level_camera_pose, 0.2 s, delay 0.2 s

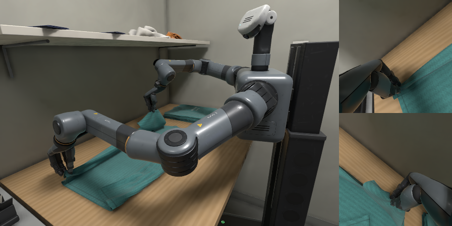R -107 297 995, 4 100 -2, -85 4 52, 0, tips 16 40 124, 24 50 125, 6 50 125, -13 48 121. L -385 395 597, 4 100 -2, 85 -5 -52, 0, tips 15 -38 124, 24 -51 125, 6 -52 125, -13 -48 121. Base. Camera 1251, -1 31 95, 100 3 0
R473574499504600498415504552000t500500500i500500500m500500500r500500500 L404599399504600498585495448000t500500500i500500500m500500500r500500500 B500500500

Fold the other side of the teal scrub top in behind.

R486580491507600496415507552000t508541476i498475486m500486492 L407600397507600496585492447000t508459477i498526486m500514492
